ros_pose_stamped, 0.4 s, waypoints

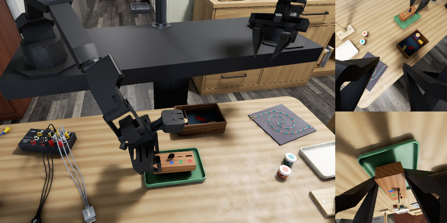R 506 -173 41, 3 40 -92, -99 13 2, 43. L 352 175 231, 36 -37 -86, -83 -54 -11, 45. Camera 840 -241 507, -73 20 -65, 25 97 1
right_pose: {position: {x: 0.5063, y: -0.1735, z: 0.0407}, orientation: {x: -0.646, y: 0.736, z: 0.140, w: 0.146}}
right_gripper: {position: 0.0434}
left_pose: {position: {x: 0.3520, y: 0.1751, z: 0.2307}, orientation: {x: 0.840, y: -0.472, z: 0.255, w: 0.077}}
left_gripper: {position: 0.0448}

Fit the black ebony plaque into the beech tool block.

right_pose: {position: {x: 0.5061, y: -0.1730, z: 0.0259}, orientation: {x: -0.645, y: 0.736, z: 0.142, w: 0.147}}
right_gripper: {position: 0.0332}
left_pose: {position: {x: 0.3521, y: 0.1750, z: 0.2307}, orientation: {x: 0.840, y: -0.472, z: 0.255, w: 0.077}}
